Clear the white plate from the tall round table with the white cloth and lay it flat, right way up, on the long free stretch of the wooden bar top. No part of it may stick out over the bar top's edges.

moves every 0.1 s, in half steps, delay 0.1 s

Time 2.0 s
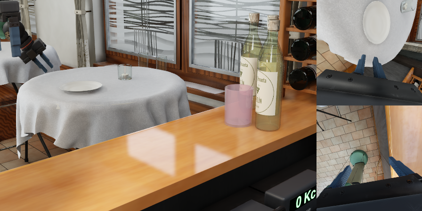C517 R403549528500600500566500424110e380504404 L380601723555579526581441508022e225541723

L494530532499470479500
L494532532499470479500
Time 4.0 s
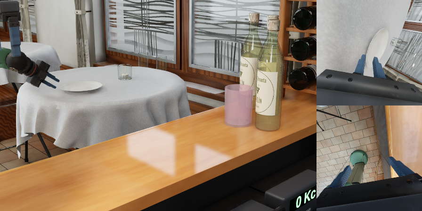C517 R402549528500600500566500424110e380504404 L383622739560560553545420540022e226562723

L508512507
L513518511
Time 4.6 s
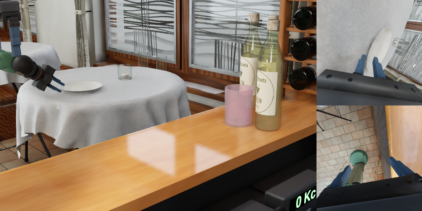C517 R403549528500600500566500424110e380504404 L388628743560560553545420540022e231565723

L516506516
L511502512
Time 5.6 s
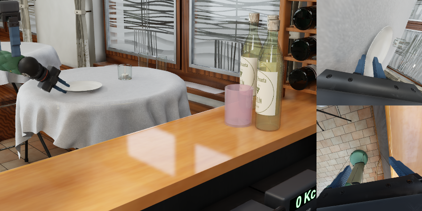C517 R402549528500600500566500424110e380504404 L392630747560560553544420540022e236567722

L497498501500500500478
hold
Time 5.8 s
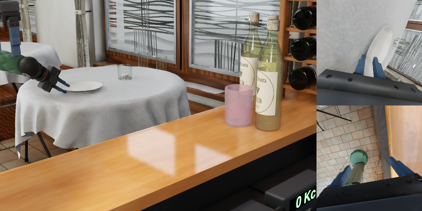C517 R402549528500600500566500424110e380504404 L392630747560560553544420540022e236567722

hold
hold
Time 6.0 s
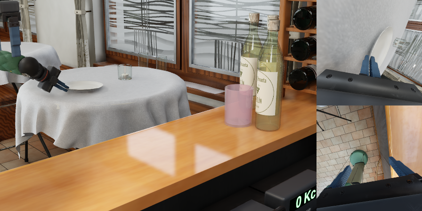C517 R403549528500600500566500424110e380504404 L393630747560560553545420540004e236567722

L496496499
hold
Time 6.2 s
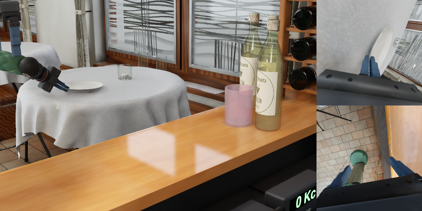C517 R403549528500600500566500424110e380504404 L393630747560560553545420540004e236567722

hold
L496492499500500500500
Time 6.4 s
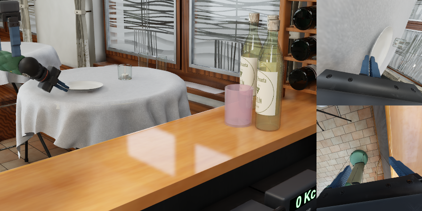C517 R403549528500600500566500424110e380504404 L393630747560560553545420540004e236567722

L496486499
L497476501503500497500e509494499
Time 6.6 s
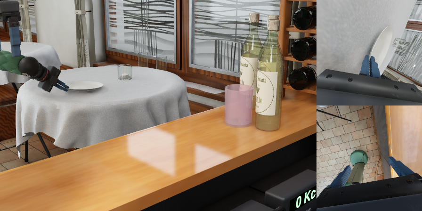C517 R402549528500600500566500424110e380504404 L393629747559560554545420540004e236567722

L497466501506500494500e504496499
L497458501507500492500e506494500
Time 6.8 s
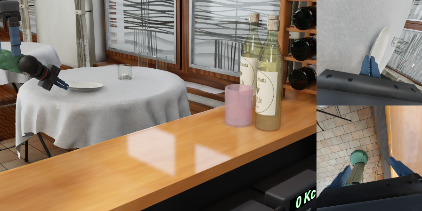C517 R403549528500600500566500424110e380504404 L393627747560558554544419539004e236566722

L497456501507500490500
R496496499 L497454501509500490500
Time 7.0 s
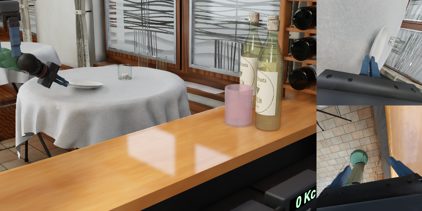C517 R402549528500600500566500424110e380504403 L393622747562556556541417537004e235565722

L496464499507500492500
L498476499
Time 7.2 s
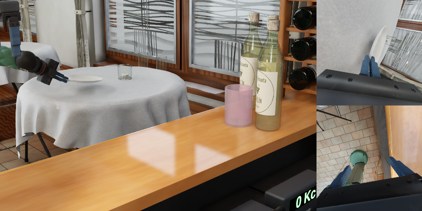C517 R403549528500600500566500424110e380504403 L393618748563552557539415535004e233564723

L496490499503500497500
hold
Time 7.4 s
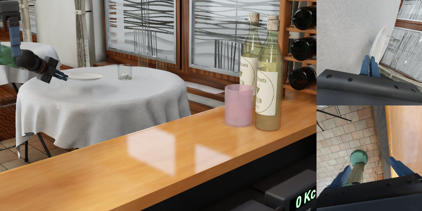C517 R402549528500600500566500424110e380504403 L393617747564551557538414534004e233564723

hold
hold
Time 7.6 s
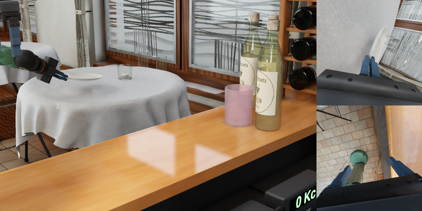C517 R403549528500600500566500424110e380504404 L393617747564551558538414534004e233564723

L497494501503500497500
L499492497
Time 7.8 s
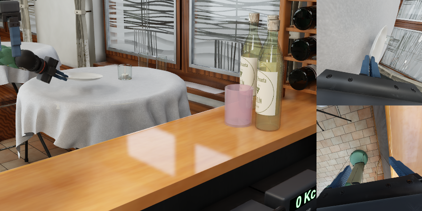C517 R403549528500600500566500424110e380504404 L393617747564551558538414534004e233564723

L502482486
L509470471
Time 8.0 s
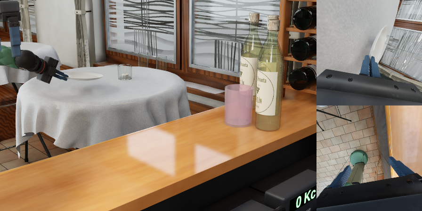C517 R403549528500600500566500424110e380504403 L393616747564550558538414533004e233564723

L517464453501504498500
L525462437501506498500e537486495
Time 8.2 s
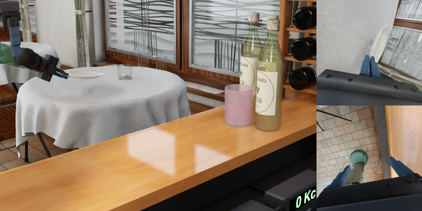C517 R403549528500600500566500424110e380504403 L395613743564550558538414533004e234563723

L532462420503510497500
L535462410503512497500
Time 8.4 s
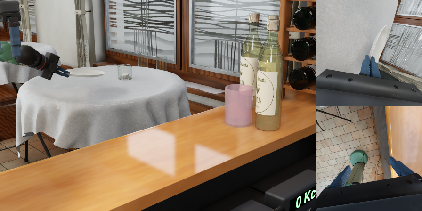C517 R403549528500600500566500424110e380504403 L398609735566550556539414532004e237561722

L538468403501514498500
L540470403501514498500e556488489
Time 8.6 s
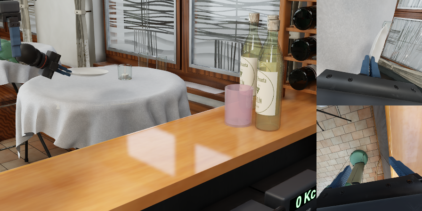C517 R403549528500600500566500424110e380504404 L403606725569550553540413530004e240560722

L538474401501514498500e561490486
L538474403503512499500
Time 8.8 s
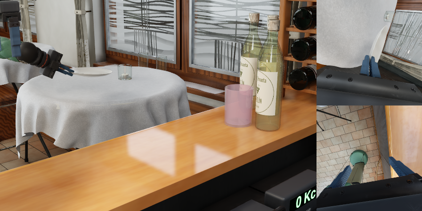C517 R403549528500600500566500424110e380504404 L407604714571550549542414528004e245558721

L539478399501514496500
L539478399501514496500e561500482
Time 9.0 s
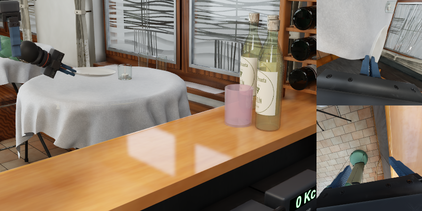C517 R403549528500600500566500424110e380504404 L412601703573550546543414526004e251557719

L536480402501514498500
L539480399501514498500
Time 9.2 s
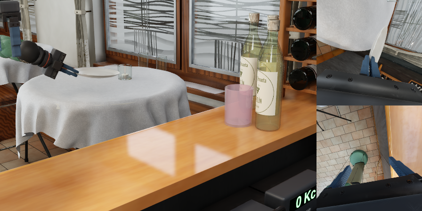C517 R403549528500600500566500424110e380503404 L417599692576550541544413523004e256557718

L536486400501514498500e569500474
L536480400501514496500
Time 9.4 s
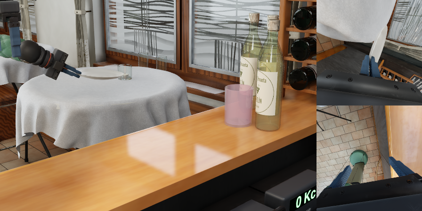C517 R403549528500600500566500424110e380503404 L421598681578551537546414521004e263557716

L536482400501516496500
L539482399501516496500
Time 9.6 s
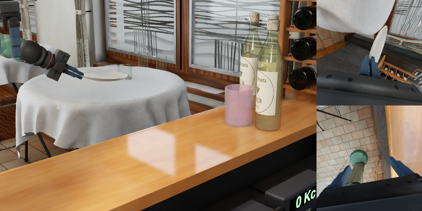C517 R403549528500600500566500424110e380504404 L426597669580550533547414518004e269556713

L536486400501516498500e573498463
L536484400501516498500
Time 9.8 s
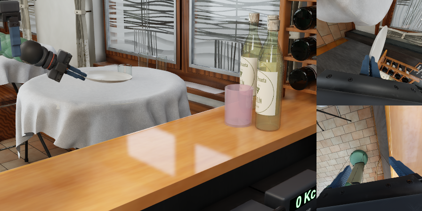C517 R403549528500600500566500424110e380504404 L430596658582550528548414515004e276556710

L536484400501516496500
L538490397501516496500
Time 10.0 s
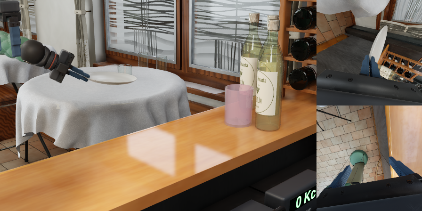C517 R403549528500600500566500424110e380503404 L435595647583550523549414512004e283554706

L537486398501516498500e569496455
L536486400501516498500
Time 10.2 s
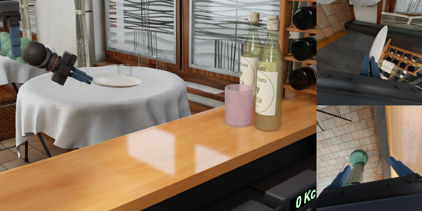C517 R403549528500600500566500424110e380503404 L440594635585550518550414509004e290555702

L534486400501516496500
L535490398499516496500
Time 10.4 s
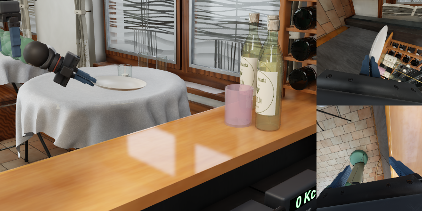C517 R403549528500600500566500424110e380503404 L444593624585551512550414506004e296553697

L537490398499518497500e566502444
L538492397501518498500e565498441
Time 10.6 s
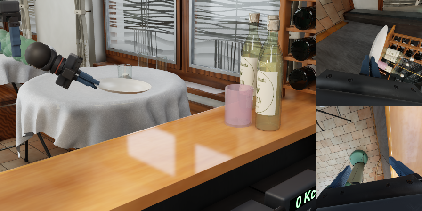C517 R403549528500600500566500424110e380503404 L449593613586550507550414503004e303554692

L536490400501518496500e561500440
L534494400501518496500
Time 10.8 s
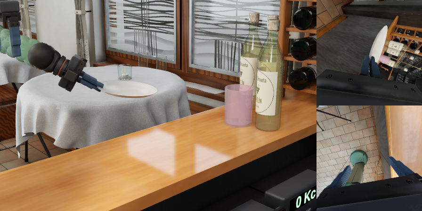C517 R403549528500600500566500424110e380503404 L453593601586551501551414499004e310552686

L534490400501520498500
L536494396499520497500
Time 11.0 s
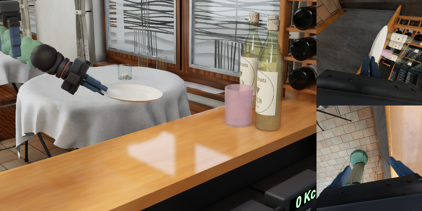C517 R403549528500600500566500424110e380502404 L458592590586551494550414495004e315552680

L536494400499520496500
L536496400501522496500e556498424
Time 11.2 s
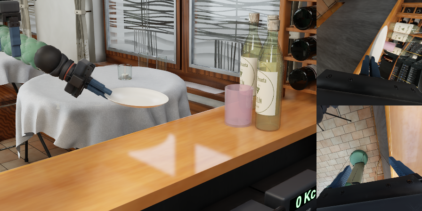C517 R403549528500600500566500424110e380502404 L462593578585551487550414491004e321552673

L536494400501522498500
L536496400499522497500
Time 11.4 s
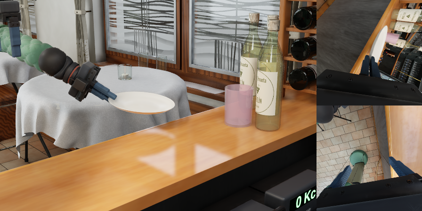C517 R403550528500600500566500424110e379502404 L467593567584551480549414486004e327551666

L539498399499522497500
L537502405499522496500
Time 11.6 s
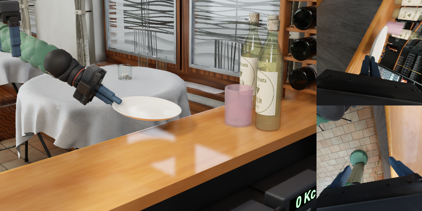C517 R403549528500600500566500424110e379502405 L472593556581551472548414482004e332549658

L537506405499524496500
L536510415499524497500e544492403
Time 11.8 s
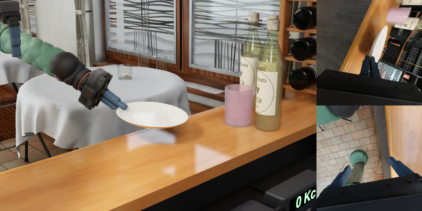C517 R403549528500600500566500424110e379502405 L476594544579551465546414478004e337549650

L530510432499518497500
L523512449499512496500
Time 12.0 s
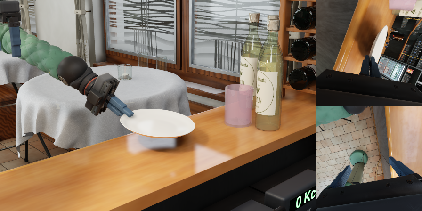C517 R403549528500600500566500424110e379502405 L481596535575551458544414474004e341547640

L513518466
L507514485499502497500
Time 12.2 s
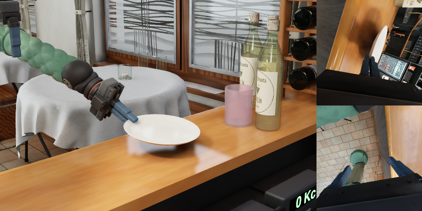C517 R403549528500600500566500424110e379501405 L484599530574551455542414472004e343547634

L499504496
hold
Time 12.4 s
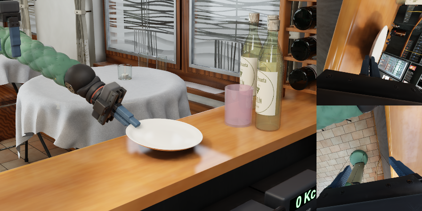C517 R403549528500600500566500424110e379501405 L485601528573551455542414472004e344549631

hold
hold
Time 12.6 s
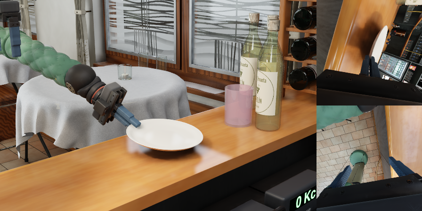C517 R403549528500600500565500424110e379501405 L485600529573551455542414472004e344549631

L494496498
L494500498
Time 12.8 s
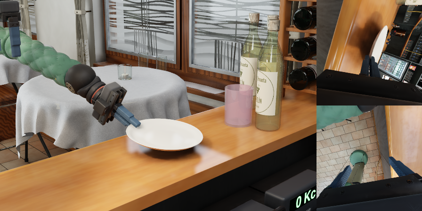C517 R403549528500600500565500424110e379501405 L485600529573551455542414472004e344549630

L494502500
L494504500
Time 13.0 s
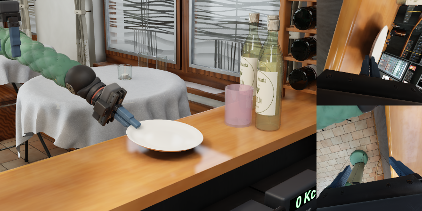C517 R403549528500600500566500424110e379501405 L485601528573551455542414472004e345549630

L494504500
L492504499496500499500
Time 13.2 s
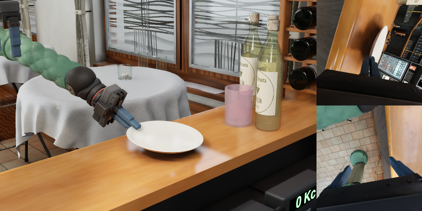C517 R403549528500600500566500424110e379501405 L485602528573551455542414472004e345550630

L492504499
L494504498
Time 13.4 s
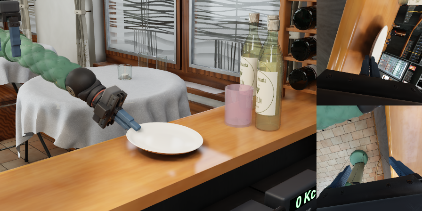C517 R403549528500600500566500424110e379501405 L485603528573550454543414473004e345551630

L494502498
L494502500
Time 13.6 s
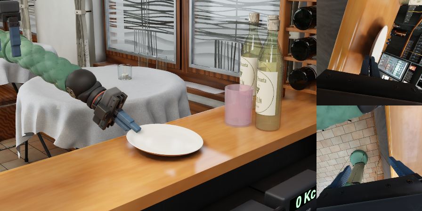C517 R403549528500600500566500424110e379501405 L485604528573550454542414473004e345552630

L494502500
hold
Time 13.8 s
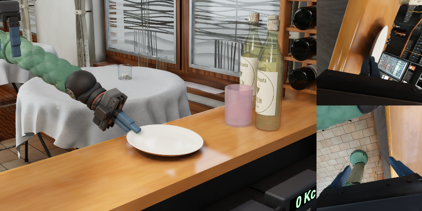C517 R403549528500600500566500424110e379501405 L485605528574550454542413473004e345552630

L492498499
hold
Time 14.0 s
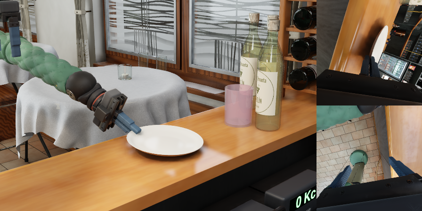C517 R403549528500600500566500424110e379501405 L485605528574550454542413473004e345553630

hold
L494498500502500501518
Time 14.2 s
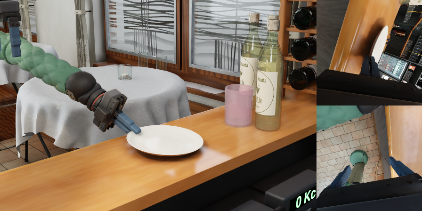C517 R403549528500600500566500424110e380501405 L485605528574549454542413473004e345553630

hold
hold
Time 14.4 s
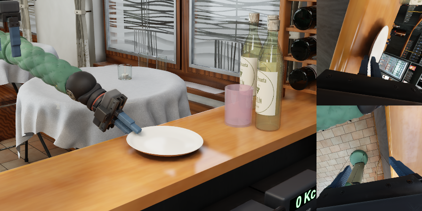C517 R403549528500600500566500424110e379501405 L485605528574550454542413473020e345553630

L492496499
hold
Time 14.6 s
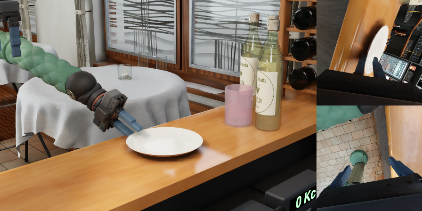C517 R403549528500600500566500424110e379501405 L485605528574550454542413473022e345553630

hold
hold
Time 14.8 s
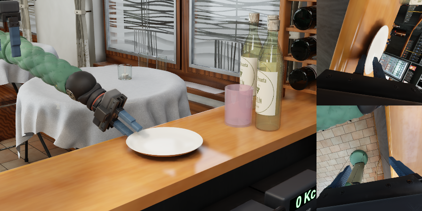C517 R403549528500600500566500424110e380501405 L485605528574550454542413473022e345552630

L486496504
L476496509
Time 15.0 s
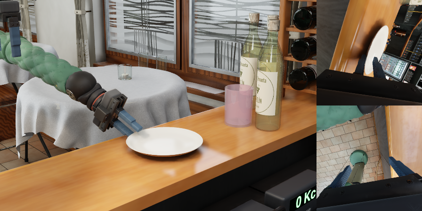C517 R403549528500600500566500424110e379501405 L485605528574550454542413473022e345553630

L467492517
L462488521
